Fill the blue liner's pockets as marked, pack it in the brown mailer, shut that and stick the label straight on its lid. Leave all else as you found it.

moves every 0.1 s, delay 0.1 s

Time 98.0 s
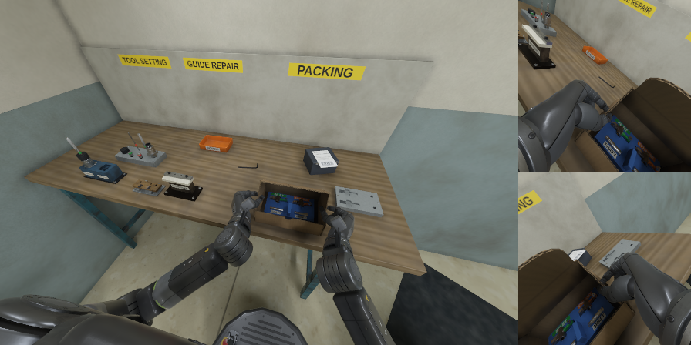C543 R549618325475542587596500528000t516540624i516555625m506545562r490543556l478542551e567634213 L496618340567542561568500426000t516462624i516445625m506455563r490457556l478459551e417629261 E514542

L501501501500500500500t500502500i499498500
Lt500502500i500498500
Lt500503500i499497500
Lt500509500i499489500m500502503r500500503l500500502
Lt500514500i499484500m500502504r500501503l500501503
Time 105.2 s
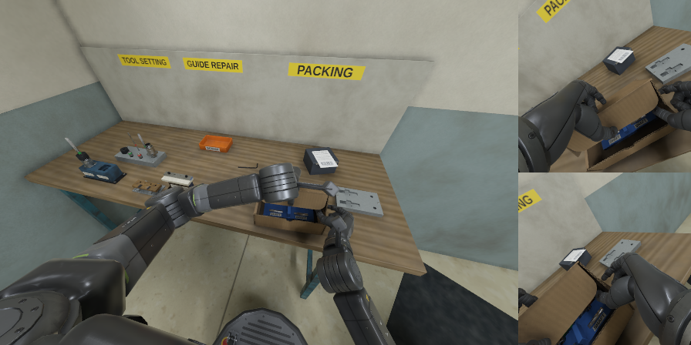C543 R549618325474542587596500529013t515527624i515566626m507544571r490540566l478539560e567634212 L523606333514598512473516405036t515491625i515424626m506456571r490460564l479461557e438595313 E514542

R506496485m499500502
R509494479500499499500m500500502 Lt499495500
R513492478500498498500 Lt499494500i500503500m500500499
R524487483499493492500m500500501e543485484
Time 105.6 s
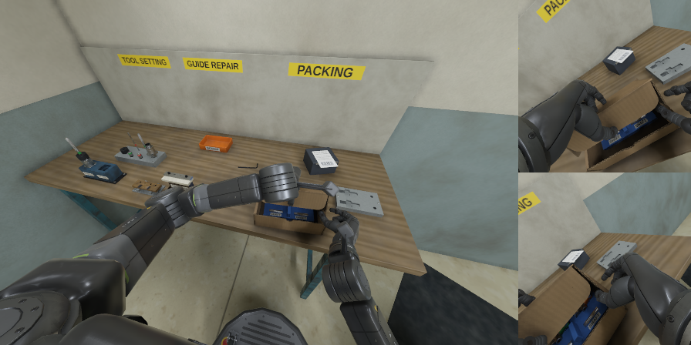C543 R552616319474542587596499529013t515527624i515566626m506543574r490540566l479539560e571632205 L523606333514598512473516405036t515491625i515424626m506456572r490460564l479461557e438595313 E514542

R536483490498486485500e570471489 Lr500500499
R545479495498482479500e586453489 Lt499495500i500502500
R546478496497480478500e586436487 Lt499496500
R543478497497481478500e576426485 Li500501500m500500501
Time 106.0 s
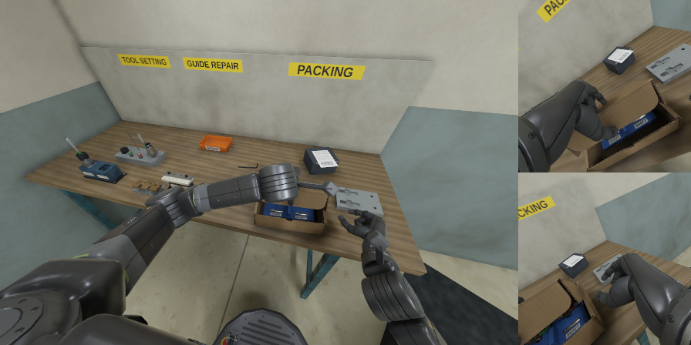C543 R566610314468552579585480548013t515527624i515566626m506543574r490540566l479539560e602614199 L523606333514598512473516405036t515490625i515424626m506456571r490460563l479461557e437595313 E514542

R538480498498483480500e562422485 Lr500500501
R528485499498487485500 Lt499497500l500500501
R520489499498491490500 Lt500497500m500500501
R510493500499495495500 Lr500500501
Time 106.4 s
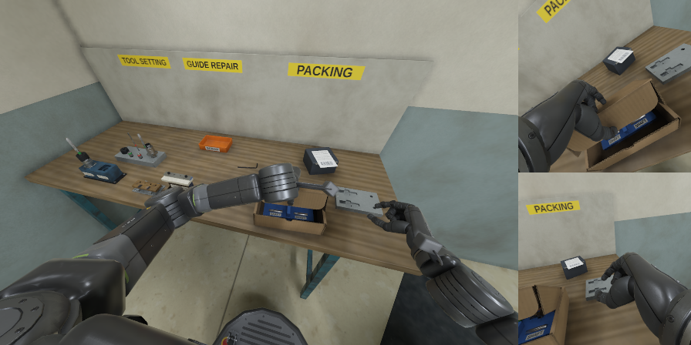C543 R581602312465564569564463567013t515527624i515566626m506543574r490540566l479539560e621587194 L523606333514598512473516405036t515491625i515424626m506456571r490460564l478461558e437595313 E514542

Lm500501502
hold
R499500500 Li500501500
Lm500500501
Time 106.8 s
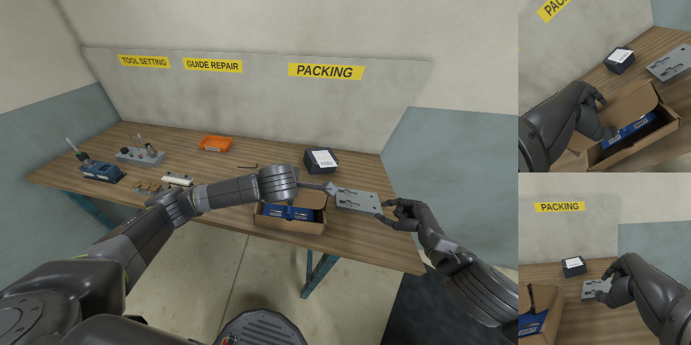C543 R582602312465564568562462568013t515527624i515566626m506543574r490540566l479539560e622584194 L523606333514598512473516405036t515491625i515424626m506457572r490460564l478461558e437595313 E514542

Lt500496500
Lt500495499i501502499
R499499501500500499500 Lm500500499
L499502499502500500500r500500499l501500499
L498505497506500499500t499495500
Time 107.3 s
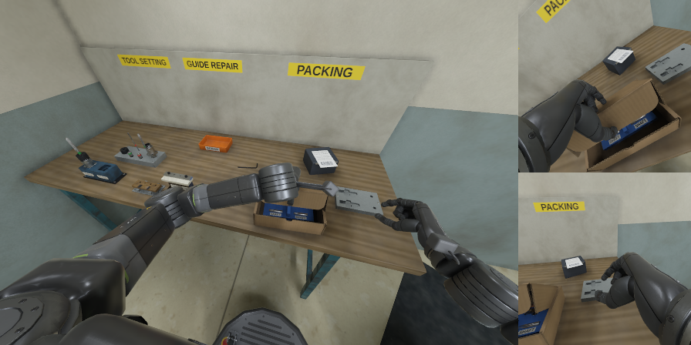C543 R582602312465565568562461568013t515527624i515566626m506543574r490540566l479539560e622585194 L523606333514598513473517405036t515491624i515424625m506456572r490460564l479461558e437595313 E514542

L498508494509500498500i500501500e493504497
L498509494510500498500
R499499500 L498509494510500498500t500494500i500502500
L498509494510500498500m500500499r499500499
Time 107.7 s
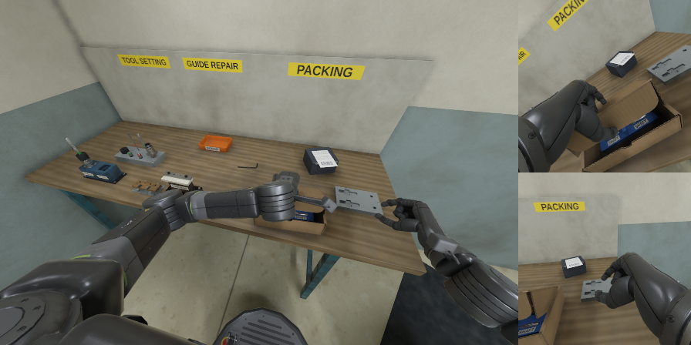C543 R582602312465564568562461568013t515527624i515566626m506543574r490540566l479539560e622585194 L522609331517595526474529408036t515491624i515424625m506456572r491460563l479461557e434597312 E514542

L498510495511500498500t500494500i500503500l500499499
L498510495511500498500m500500498
L498510495509500498500t500495500i500502500l500500499
L498510495505500498500i500501500m500501499
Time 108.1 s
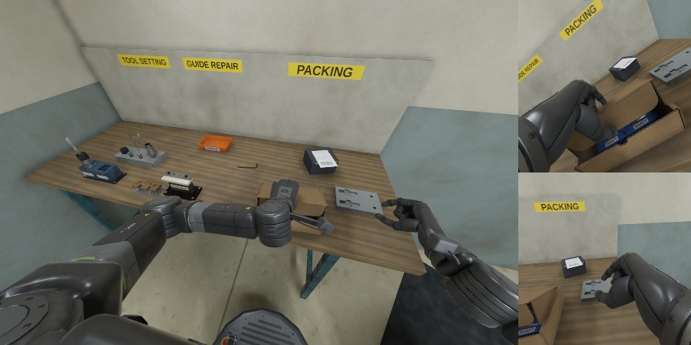C543 R582602312465564568562461568013t515527624i515566626m506543574r490540566l479539560e622584194 L522613329519590539475543413035t515490624i515424625m506456570r490460563l479460556e432600309 E514542

L498509496501501499500t500496500m500501500
L498507496495501500500t500497500m500501501r500500501l500500501
L498505497490501501500t500495500i501504500
L498504499488500502500t500493500i501509499r500499500l501500500
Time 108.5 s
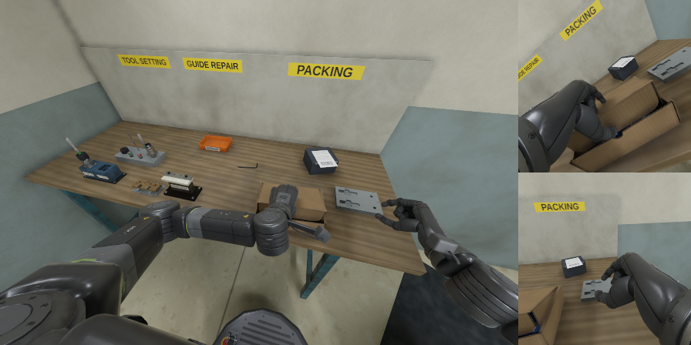C543 R582602312465564568562461568013t515527624i515566626m506543574r490540566l479539560e622584194 L522615327520593532474537411037t515490624i515420625m506457571r490460563l478460557e431602308 E514542

L499503500488500503500t500491500i501512499m500500498r500499498l501500498e503495504
L499502500488500503500m500500497
L499502499488500503500i501510499r500499497l500499498
L499503499488500503500m500499498
